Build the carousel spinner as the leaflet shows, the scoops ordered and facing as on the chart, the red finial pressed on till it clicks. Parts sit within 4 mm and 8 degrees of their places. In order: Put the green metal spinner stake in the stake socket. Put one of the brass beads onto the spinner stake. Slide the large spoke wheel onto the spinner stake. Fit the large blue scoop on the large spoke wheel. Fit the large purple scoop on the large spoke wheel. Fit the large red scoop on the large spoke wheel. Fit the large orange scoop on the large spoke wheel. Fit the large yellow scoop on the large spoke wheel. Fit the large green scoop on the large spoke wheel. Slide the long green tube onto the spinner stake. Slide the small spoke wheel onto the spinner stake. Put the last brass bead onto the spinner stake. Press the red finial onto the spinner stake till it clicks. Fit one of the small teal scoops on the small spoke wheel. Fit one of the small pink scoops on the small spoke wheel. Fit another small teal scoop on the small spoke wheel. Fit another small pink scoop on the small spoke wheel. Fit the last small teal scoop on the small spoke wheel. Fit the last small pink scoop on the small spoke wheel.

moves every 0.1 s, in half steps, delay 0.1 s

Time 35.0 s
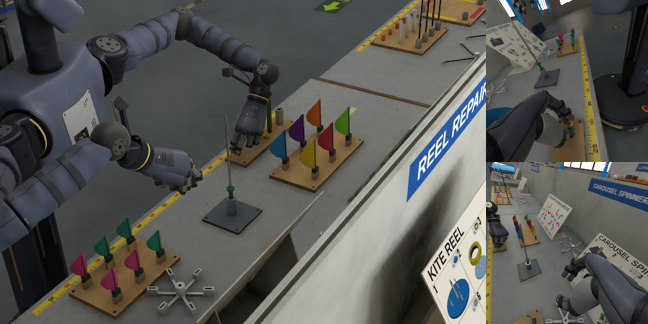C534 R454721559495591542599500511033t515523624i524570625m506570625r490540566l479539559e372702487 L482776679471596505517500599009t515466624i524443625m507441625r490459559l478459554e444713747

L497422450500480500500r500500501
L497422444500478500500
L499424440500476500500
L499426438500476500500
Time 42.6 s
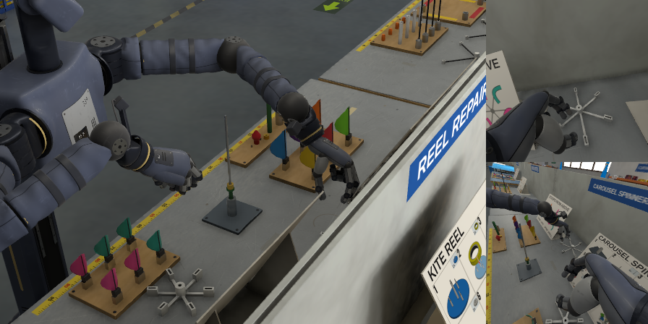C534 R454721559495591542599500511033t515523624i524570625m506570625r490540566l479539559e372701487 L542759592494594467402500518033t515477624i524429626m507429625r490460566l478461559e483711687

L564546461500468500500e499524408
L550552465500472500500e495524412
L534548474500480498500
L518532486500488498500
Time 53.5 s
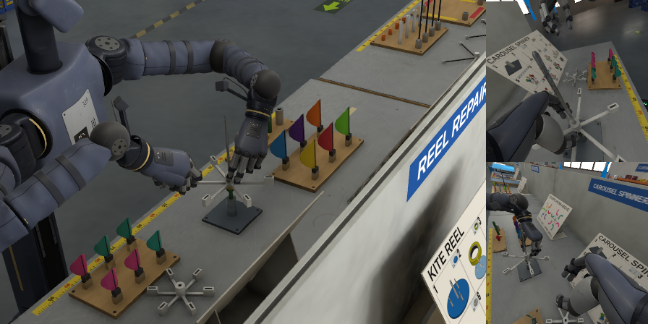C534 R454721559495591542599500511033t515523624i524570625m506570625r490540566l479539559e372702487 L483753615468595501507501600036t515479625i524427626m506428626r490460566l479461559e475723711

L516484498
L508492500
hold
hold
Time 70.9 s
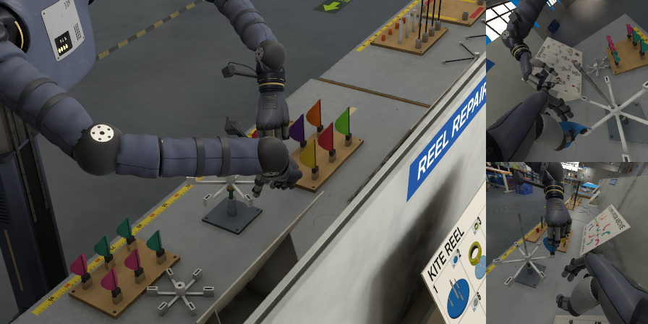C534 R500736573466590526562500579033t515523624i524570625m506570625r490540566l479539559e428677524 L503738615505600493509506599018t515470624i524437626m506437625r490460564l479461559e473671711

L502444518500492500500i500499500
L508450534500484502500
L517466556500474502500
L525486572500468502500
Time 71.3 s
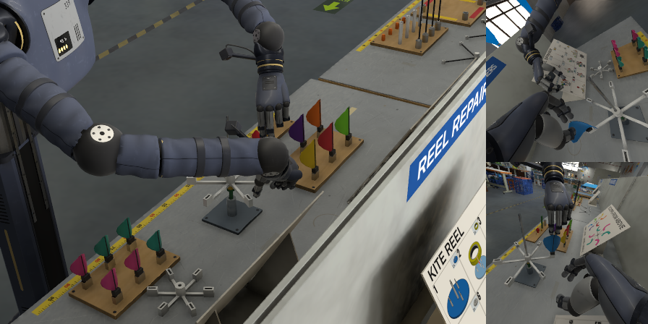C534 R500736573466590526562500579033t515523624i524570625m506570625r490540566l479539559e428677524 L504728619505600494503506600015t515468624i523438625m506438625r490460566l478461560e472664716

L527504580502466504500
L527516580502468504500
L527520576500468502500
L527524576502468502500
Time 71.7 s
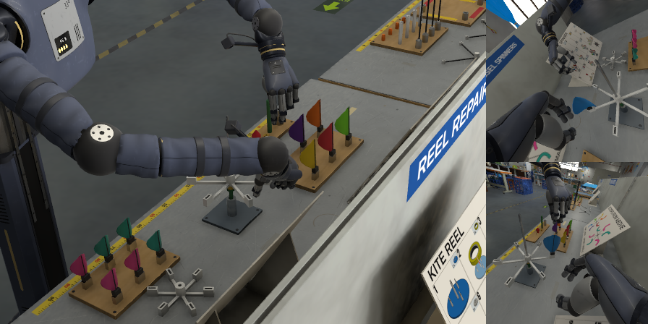C534 R500735573466590526562500579033t515523624i524570625m506570625r490540566l479539559e428677524 L509727635504600496478505597016t515469624i523438626m506438625r490460566l478461560e465662727

L527528578502466502500e472488532
L529532582502464502500
L531532582502464502500
L529536582502464504500
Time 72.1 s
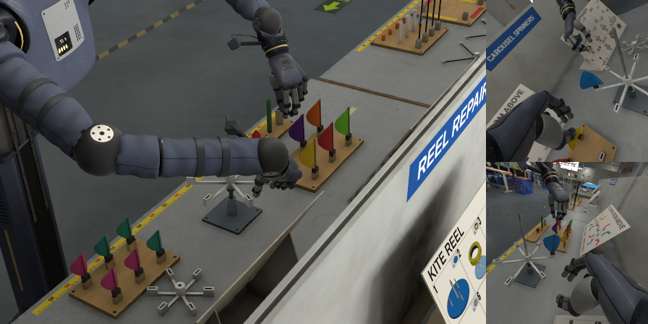C534 R500736573466590526562500579033t515523624i524570625m506570625r490540566l479539559e428677524 L516733652503600497454504589016t515469624i523438626m506438625r490460566l478461560e458660735

L529538582500464504500
L529540580502464502500
L527542574502464502500
L525544568502468502500
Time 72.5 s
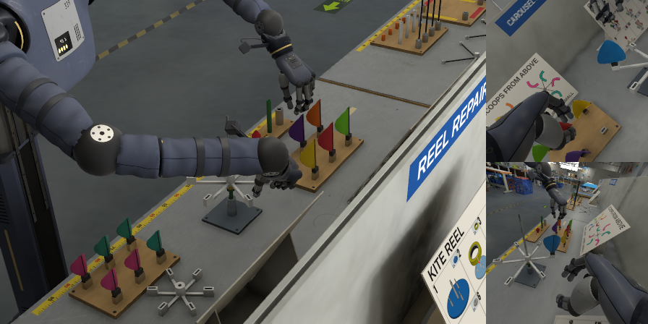C534 R500736573466590526562500579033t515523624i524570625m506570625r490540566l479539559e428677524 L522742670501600499432502573016t515469624i523438626m506438625r490460566l478461560e454661739

L521546558502472502500
L514540540502478500500
L508528522500488500500
L502516508500496500500
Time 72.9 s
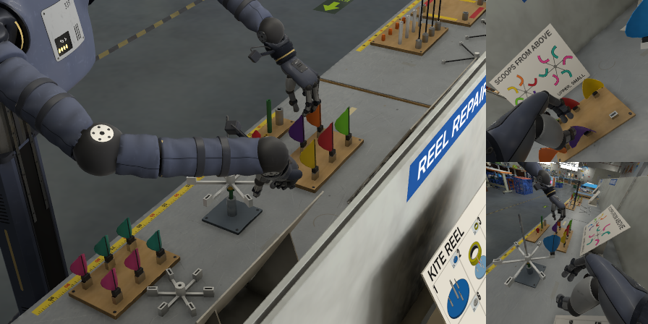C534 R500736573466590526562500579033t515523624i524570625m506570625r490540566l479539559e428677524 L527751682500600500418500557016t515469624i523438626m506438625r490460566l478461560e453663739

L500506502
hold
hold
L500512500
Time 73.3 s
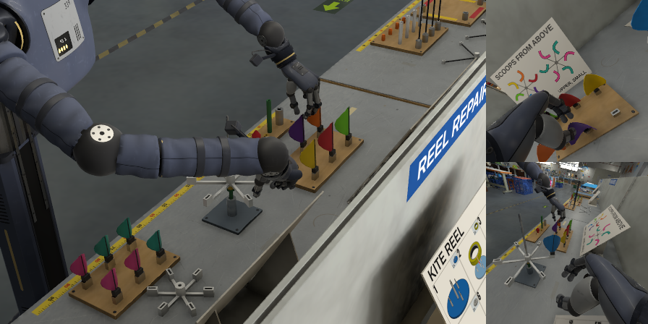C534 R500736573466590526562500579033t515523624i524570625m506570625r490540566l479539559e428677524 L527753683500600500417500556016t515469624i523438626m506438625r490460566l478461560e453664739

L500524500500498500500
L500536498
L502540498e514514484
L500534500
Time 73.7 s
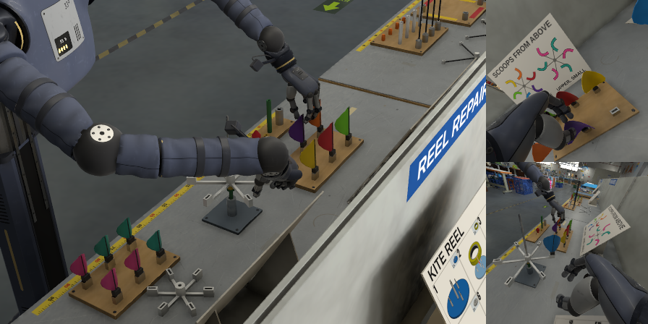C534 R500736573466590526562500579033t515523624i524570625m506570625r490540566l479539559e428677524 L527758683500600500416500555016t515469624i523438626m506438625r490460566l478461560e454666737

L500518500
L500508500
hold
hold
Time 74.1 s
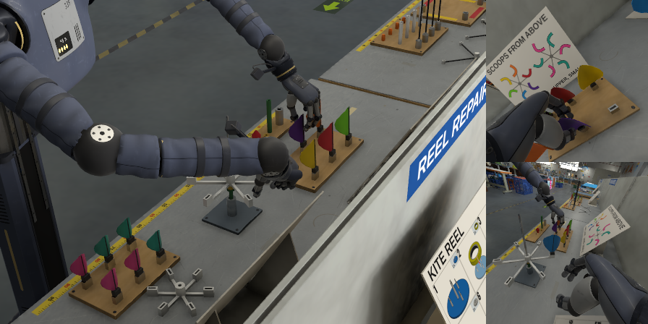C534 R500736573466590526562500579033t515523624i524570625m506570625r490540566l479539559e428677524 L527763683500600500416500555016t515469624i523438626m506438625r490460566l478461560e455668735

Lt500497500i500505500m500504500
hold
Lt500496501i500506500m500505500
Lt500497501i500506500m500505500
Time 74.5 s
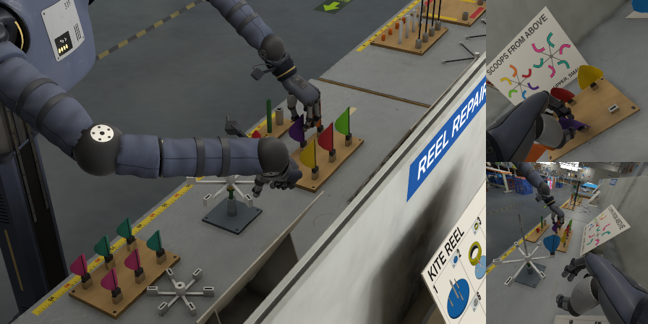C534 R500736573466590526562500579033t515523624i524570625m506570625r490540566l479539559e428677524 L528763683500600500416500555010t515466624i524442626m506441625r490460566l478461560e455668735

Lt500496500i500506500m500505500
Lt500494500i500505500m500505500
Lt500494500m500504500
Lt500495500i500502499
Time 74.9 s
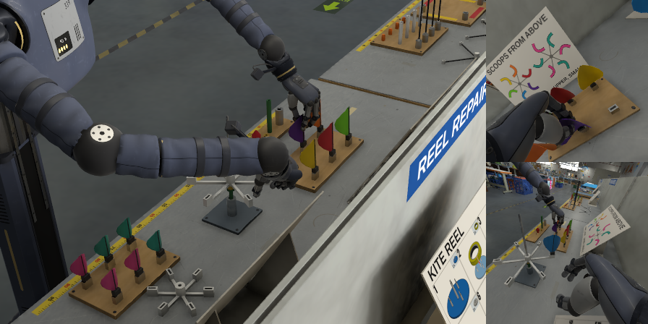C534 R500736573466590526562500579033t515523624i524570625m506570625r490540566l479539559e428677524 L528763683500600500416500555000t515461625i524447626m506447625r490460566l478461560e455668735

Lt500496498i499505498m500501499
Lt500492497i498506498m500503498r500500498l501500498
Lt501490495i498507497m500504497r500500497
L498498500t501488495i498508497m500505497l501499497
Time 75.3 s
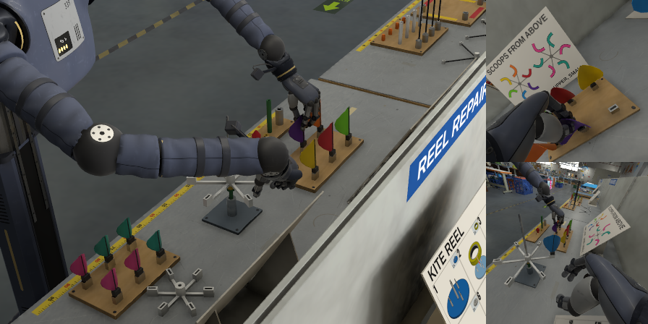C534 R500736573466590526562500579033t515523624i524570625m506570625r490540566l479539559e428677524 L528763683500600500416500555000t515460625i524448626m506448625r490460565l479461559e455668735

L498490500t502486494i498509496m500506496r500500497
L500478500t502484494i497510496m499506497r500500497l501500497
L500456498r500500497l500500498
L494442494m499506497r500500497l500500498
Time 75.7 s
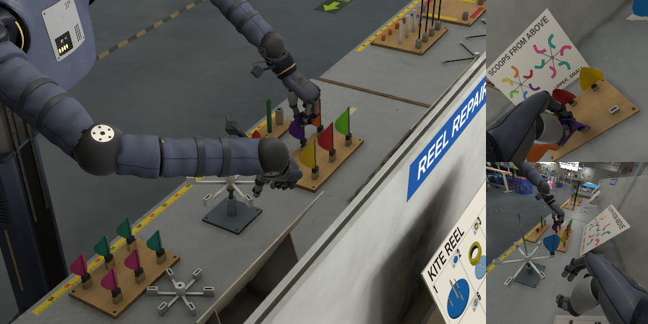C534 R500736573466590526562500579033t515523624i524570625m506570625r490540566l479539559e428677524 L528760683500600500416500555000t515459624i524449626m506449624r490460561l479460555e455667736

L488430484r500499497l500500498
L480424472500500498500t502490496i499507497m500504498l500499498
L472428458t502489496r500499498l500499498
L461438448t502487495i498507497m500505497l500499498
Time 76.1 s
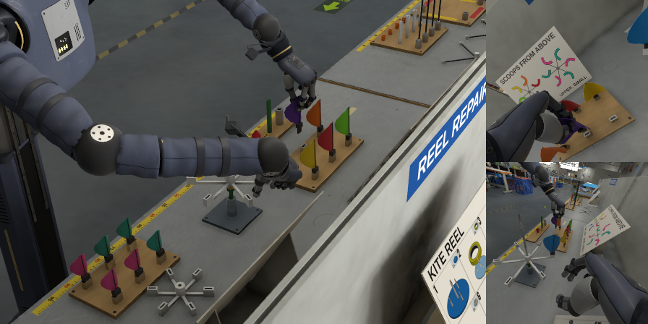C534 R500736573466590526562500579033t515523624i524570625m506570625r490540566l479539559e428677524 L524745679501600500416501555000t515460624i524450625m506449624r490459558l479460553e451662740

L453448439500500500500t502485494i497507497m500506497r499499499
L449454431500500498500t502484494i497508497m500507497l500499499
L447464425r500499499
L445472423r500499499
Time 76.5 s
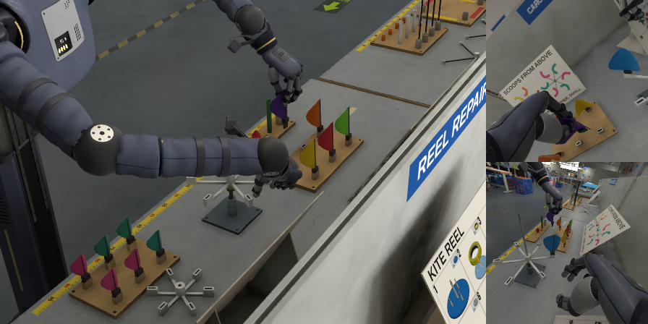C534 R500736573466590526562500579033t515523624i524570625m506570625r490540566l479539559e428677524 L514734665503600500416502555000t515459624i524449625m507448625r490458557l478459551e450660742

L445480423e524510480
L445486423500502498500e528512476
L445492423e532522468
L443500425498500498500e532530462
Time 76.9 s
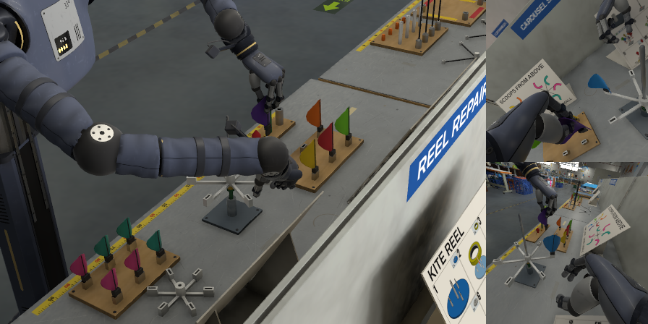C534 R500736573466590526562500579033t515523624i524570625m506570625r490540566l479539559e428677524 L502729649504600500417503555000t515459624i524450626m507449625r490458556l478458551e454662738

L453510437t502487495i498507497m499506497r500499500
L467518454t502485495i497508497
L482520474t502487495i498507497
L490518488t502489496i498506497m499504497
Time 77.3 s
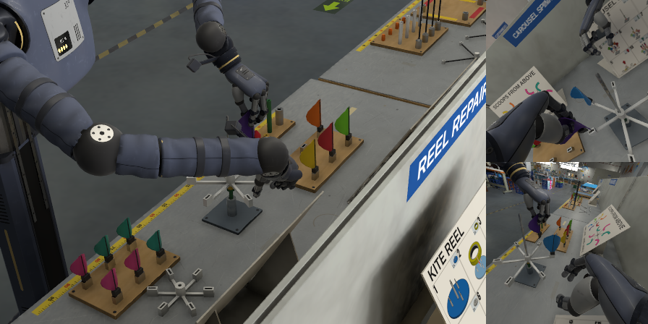C534 R500736573466590526562500579033t515523624i524570625m506570625r490540566l479539559e428677524 L493732636504600499417504555000t515459624i524449626m506449625r490457556l478458551e460669730

L496512496
Li498506498
Lt502490496m500505498
hold
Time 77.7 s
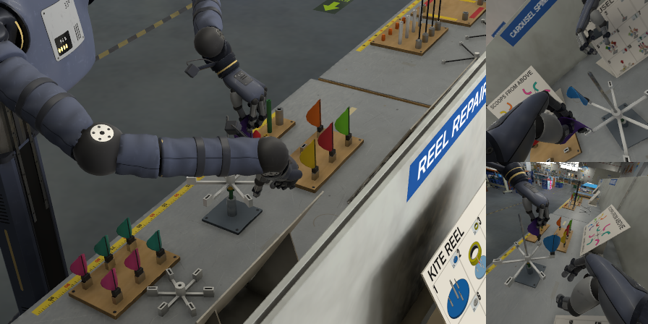C534 R500736573466590526562500579033t515523624i524570625m506570625r490540566l479539559e428677524 L492734636504600499417504555000t515459624i524449626m506448624r490457556l478458551e460671729

hold
L500502502498498500500
L500504502496494502500
L502508502496492504500
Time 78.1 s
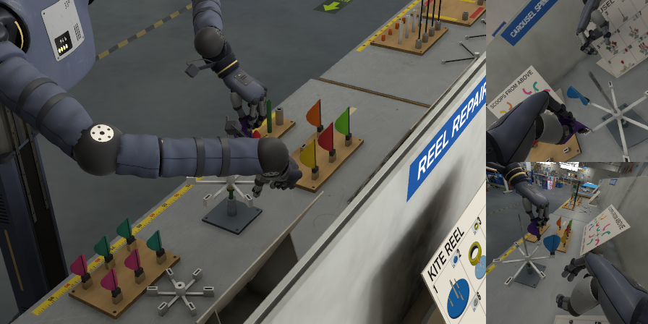C534 R500736573466590526562500579033t515523624i524570625m506570625r490540566l479539559e428677524 L492734636504600498416504554000t515460624i524449626m506449625r490457556l478458551e460671729

L502512502496492504500
L500512502496494502500
L500512502
L500518502
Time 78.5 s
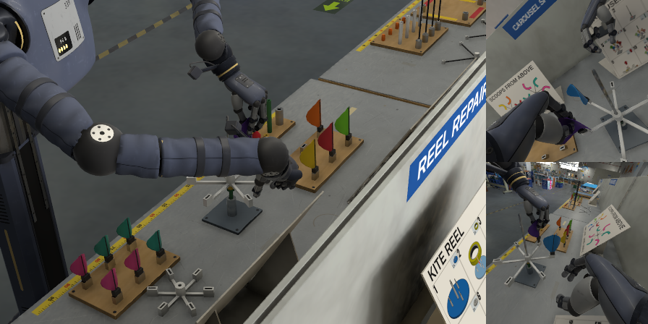C534 R500736573466590526562500579033t515523624i524570625m506570625r490540566l479539559e428677524 L493737636502600495413504550000t515460624i524449626m506449625r490457556l478458551e459672729

L500522500
L500518498
L500514500
hold
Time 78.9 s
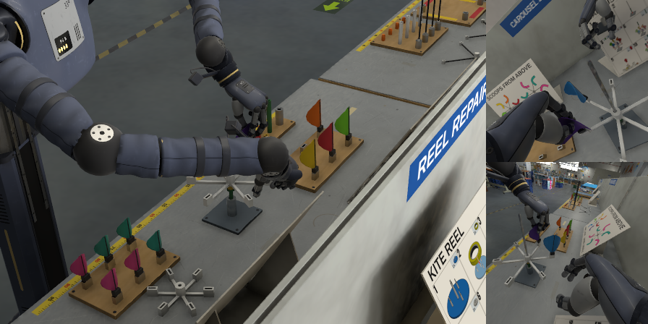C534 R500736573466590526562500579033t515523624i524570625m506570625r490540566l479539559e428677524 L493741636502600495413504550000t515460624i524449626m506449625r490457556l478458551e459674729

hold
hold
hold
L504500496500508500500
L510500492500516500500
